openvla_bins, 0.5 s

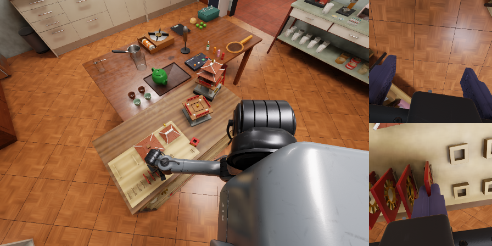R -149 271 884, 0 50 87, 78 -54 32, 4. L -244 813 391, 0 50 87, 18 -85 49, 94. Base. Head -80 60. Camera 1772, 0 -50 -87

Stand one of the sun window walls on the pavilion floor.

138 91 101 132 121 117 0 128 128 128 128 128 128 255 128 128 128 128 128
